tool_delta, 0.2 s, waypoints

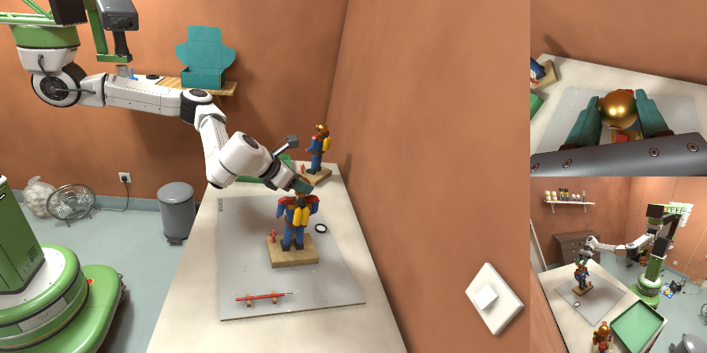R 129 421 641, 74 57 36, 43 0 -90, 46. Base. Camera 699, 3 53 85, 100 -6 0

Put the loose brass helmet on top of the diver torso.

R498500500500500500490 B500500500
